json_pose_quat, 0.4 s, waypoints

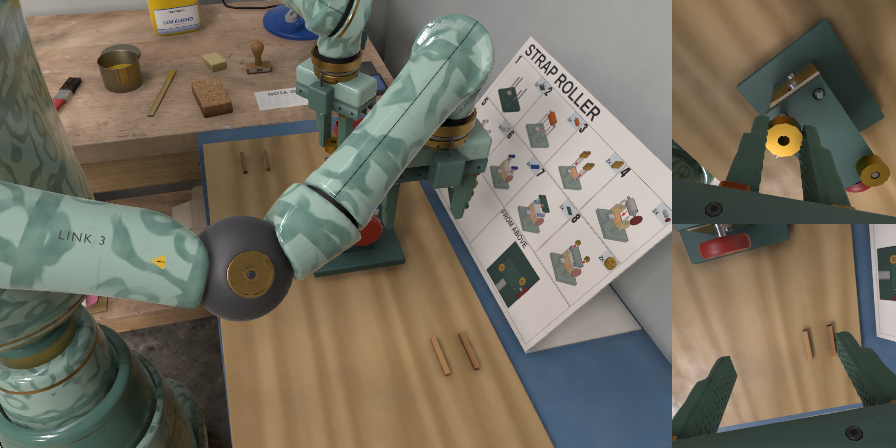R 568 -144 210, 0 0 -100, 100 -1 0, 80. L 506 73 169, 0 0 -100, 64 -77 0, 25. Base. Camera 330 -609 686, 19 69 -70, 97 -23 3
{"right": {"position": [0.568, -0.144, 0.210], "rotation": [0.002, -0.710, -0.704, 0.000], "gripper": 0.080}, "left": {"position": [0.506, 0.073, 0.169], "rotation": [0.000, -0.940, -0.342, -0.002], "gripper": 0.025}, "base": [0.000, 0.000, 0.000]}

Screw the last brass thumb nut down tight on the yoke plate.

{"left": {"position": [0.505, 0.074, 0.164], "rotation": [0.001, -0.940, -0.341, -0.002], "gripper": 0.016}}
